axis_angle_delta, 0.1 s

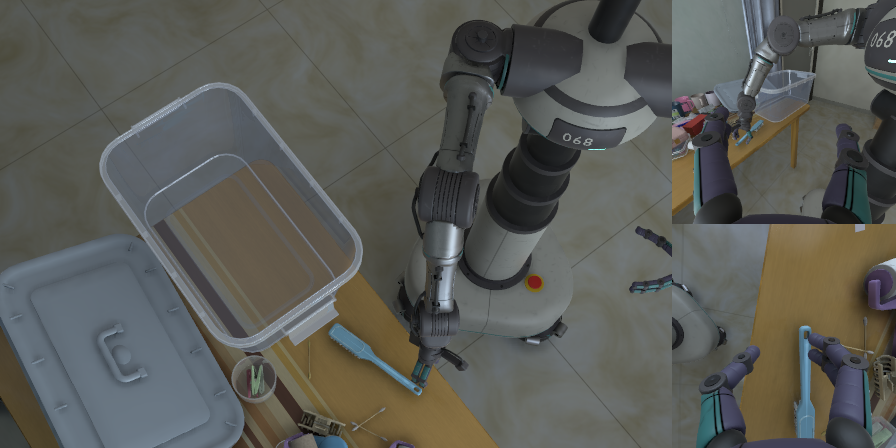R 440 -175 59, 27 5 -96, 87 -44 22, 40, tips 0 -26 96, 8 25 97, -8 25 97. L 286 105 329, -8 -99 -7, -99 9 -11, 83, tips 0 50 96, 8 -49 97, -8 -49 97. Camera 818 -311 1611, -38 -4 -93, -14 99 2

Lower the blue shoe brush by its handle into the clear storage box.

right position: -0.1 -1.4 0.0; rotation: -0.58 0.58 -0.57 0.9; gripper: 4.0; thumb: 0.0 0.0 0.0; index: 0.0 0.0 0.0; middle: 0.0 0.0 0.0
left position: 0.0 0.0 0.0
